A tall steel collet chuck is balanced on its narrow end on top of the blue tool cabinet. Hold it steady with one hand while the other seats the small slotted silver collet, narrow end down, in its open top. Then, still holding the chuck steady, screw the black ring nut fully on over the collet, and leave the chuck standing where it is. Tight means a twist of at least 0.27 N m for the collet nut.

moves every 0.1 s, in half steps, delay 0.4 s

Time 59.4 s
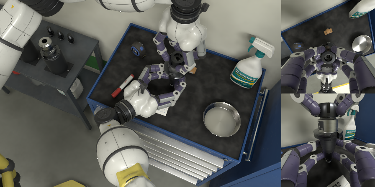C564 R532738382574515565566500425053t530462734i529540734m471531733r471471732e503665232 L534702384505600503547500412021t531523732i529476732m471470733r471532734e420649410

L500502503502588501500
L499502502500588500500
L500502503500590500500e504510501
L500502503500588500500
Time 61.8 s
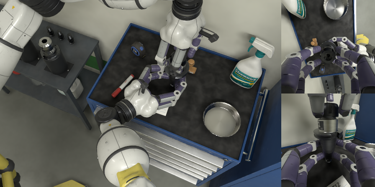C564 R533738382574516565566500425053t530462734i529540734m471531733r471471732e504665231 L534702384503600499460500408056t529541735i529459735m471459734r471541734e420648409

L500500500499406502500
L501498498499410502500
L501498498499410502500
L500500500499408502500e498482490
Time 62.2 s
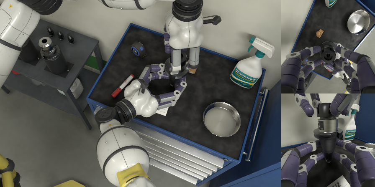C564 R533738382574516565566500425053t530462734i529540734m471531733r471471732e504665231 L534702384502600501540500409056t529541735i529459735m471459734r471541734e420644407

L500500500499406502500
L500496500500406500500
L500498500500408500500
L500500500500408500500e492482493
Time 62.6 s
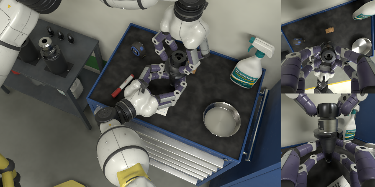C564 R533738382574516565566500425053t530462734i529540734m471531733r471471732e504665231 L534702384500600500586500450056t529541735i529459735m471459734r471541734e420641405

L500500500500408500500
L498498499500406500500
L500500500500406500500
L500500500498410499500e492478491
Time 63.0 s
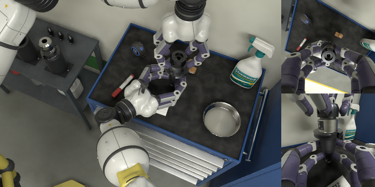C564 R533738382574516565566500425053t530462734i529540734m471531733r471471732e504665231 L534701384499600500598500520056t529541735i529459735m471459734r471541734e420637403

L500500500500408500500
L498498499500408500500
L500500500501406498500
L500498503500406500500
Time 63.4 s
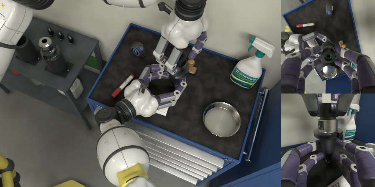C564 R533738382574516565566500425053t530462734i529540734m471531733r471471732e504665231 L534702384500600500559500581056t529541735i529459735m471459734r471541734e419633401

L500498500500404500500e495476482
L500500500500402500500t500497500i500503500m500502500r500498500
L498498499500424500500t500488500i500512500m500512500r500489500
L500498500498450499500t500488500i500512500r500489500
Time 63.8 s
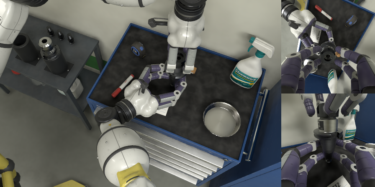C564 R533738382574516565566500425053t530462734i529540734m471531733r471471732e504665231 L534701384500600500490500600056t529541735i529459735m471459734r471541734e418628398

L502500501498476499500t500488500i500512500m500512500r500489500
L500500500500496500500t500495500i500501500m500499500r500490500
Lt500495498i500508497m500509497r500493498
L500502500500504500500t500487495i500521492m500522492r500481493
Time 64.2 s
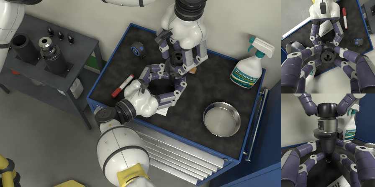C564 R533738382574516565566500425053t530462734i529540734m471531733r471471732e504665231 L534701384500600500433500575035t529530735i529469735m471467735r471532734e417624395

L498502499500504500500t500480491i500534486m500535486r500471487
L498500499500504500500t500479491i500534486m500535486r500469487
L500498500500512500500r500470487
L500498500500526500500m500532487
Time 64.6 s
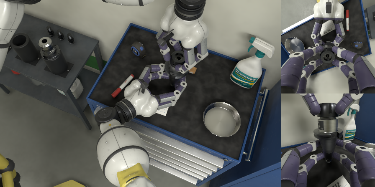C564 R533738382574516565566500425053t530462734i529540734m471531733r471471732e504665231 L534701384500600500434500575031t529527734i529471734m471469735r471529734e417624395

L500498500500554500500
L500498500500582500500
L499498502500596500500e502518513
L499500502500598500500
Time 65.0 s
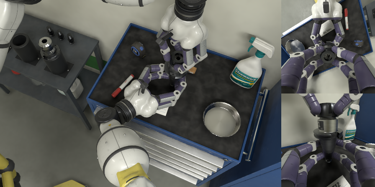C564 R532738382574516565566500425053t530462734i529540734m471531733r471471732e504665231 L534701384500600500442500582028t531526734i529472734m471471734r471528734e417625396

L498500499500600500500
L500500500500596500500
L500500500500594500500e504516511
L498500499500592500500
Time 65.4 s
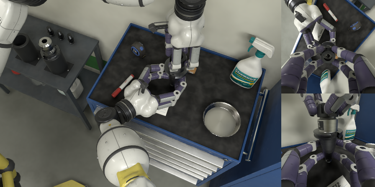C564 R532738382574516565566500425053t530462734i529540734m471531733r471471732e504665231 L534702384500600500517500599028t531526734i529472734m471471734r471528733e418630399

L498500499500592500500
L498500499500592500500
L500500500500594500500
L498500499499592502500e503514505
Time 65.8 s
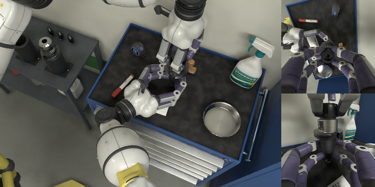C564 R532738382574516565566500425053t530462734i529540734m471531733r471471732e504665231 L534702384500600500579500562028t531526734i529472734m471471734r471528733e419634402

L500500500499594502500
L500500500499594502500
L497500500499594502500
L497500500499594502500e502514507
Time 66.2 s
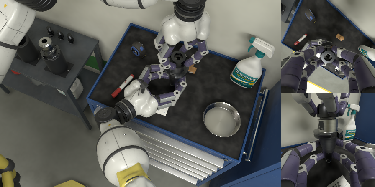C564 R532738382574516565566500425053t530462734i529540734m471531733r471471732e504665231 L534702384500600501600500494028t531526734i529472734m471471734r471528733e420638404

L497500500499594502500
L499500502499592502500
L499500502499594502500t498480492i501532487m501531488r501470488
L497500500499594502500i501532487m501531488r501470488e506512502
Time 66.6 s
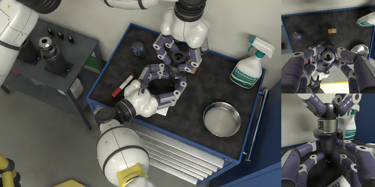C564 R532738382574516565566500425053t530462734i529540734m471531733r471471732e504665231 L534702384500600501576500435028t531526734i529472734m471472734r471528733e421641405

L498500499500594503500i501532487m501531488r501470488
L500500500500592503500i501532487m502531488r502470488
L500500500500592503500i502532486m502531487r502470487
L499500502502592501500i502532486m502531487r502470487e504510501
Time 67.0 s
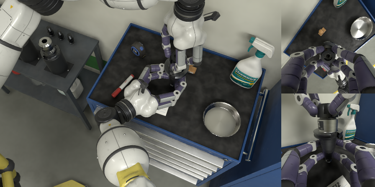C564 R532738382574516565566499425053t530462734i529540734m471531733r471471732e504665231 L534702384501600500513500401028t531526734i529472734m471472734r471528734e421645407

L497502500500594500500i502532486m502531487r502470487
L499500502500592503500i502532487m502531487r502470487
L499500502500578503500i502532487m502531487r502470487
L500502500502554501500i502532487m502531487r502470487
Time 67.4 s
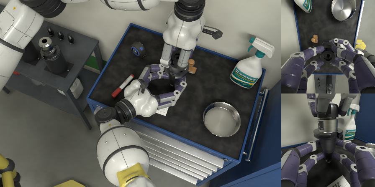C564 R532738382574516565566500425053t530462734i529540734m471531733r471471732e504665231 L534702384501600500444501417028t531526734i529472734m471472734r471528734e422648408

L497500500502530501500t499490496i501517494m501516494r501485494e500496497
Ri501458484m501472490r501530487 L499500502502514501500t500501500i500501500m500501500r500500501
Lt500502500i500498500m500498500r500502500
Lt500504500i500496500m500496500r500503500
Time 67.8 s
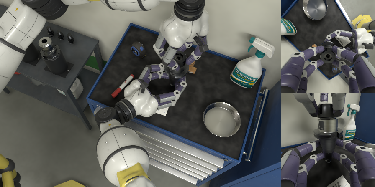C564 R532738382574516565566500425053t530462734i529540734m471531733r471471732e504665231 L534702384501600500407501462028t531526734i529472734m471472734r471527733e423651409

Lt499511500i500490500m500490500r500510500
Lt499514500i500488500m500488500r500513500
Lt499510500i500489500m500491500r500509500
Lt499503500i500496500m500497500
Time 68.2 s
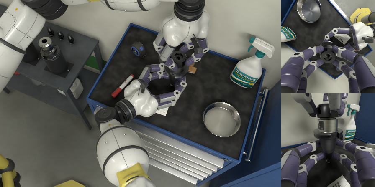C564 R533738382574516565566500425053t529462734i529540734m471531733r471471732e503665231 L534702384500600500405500469035t531529734i529469734m471469734r471530734e423650408

L501500498500490500500i500501500
L501500498500476500500
L501500498500452500500e495484496
L500500500500426500500
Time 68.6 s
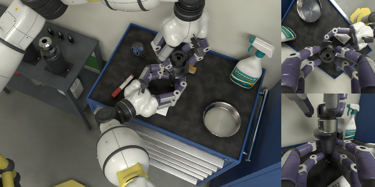C564 R533738382574516565566500425053t530462734i529540734m471531733r471471732e504665231 L534702384500600500405500468059t530542734i529457734m471458734r471541734e423650408

L500498500500412500500e491480495
L500500500498406499500
L500498500498406499500
L498498499500408500500
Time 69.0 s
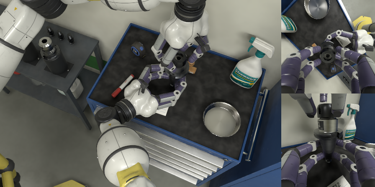C564 R533738382574516565566500425053t530462734i529540734m471531733r471471732e504665231 L534702384500600501423500437056t529541734i529459734m471459734r471541734e423648407

L500500500500406500500e494484495
L500500500500408500500
L499498502498408499500
L500498500500408497500
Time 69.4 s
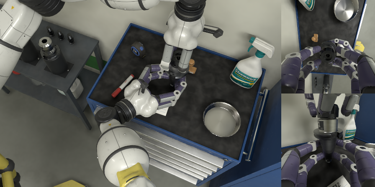C564 R533738382574516565566500425053t530462734i529540734m471531733r471471732e504665231 L534702384500600500494500400056t529541734i529459734m471459734r471541734e422645406

L500500500500410500500e492480493
L500500500500408500500
L500498500500408500500
L497500500500408500500
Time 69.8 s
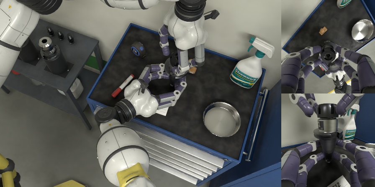C564 R533738382574516565566500425053t530462734i529540734m471531733r471471732e504665231 L534702384500600500562500421056t529541734i529459734m471459734r471541734e421641405

L500498500500408500500e494484492
L501498498500408500500
L500498500500408500500
L500500500500410500500e491478489
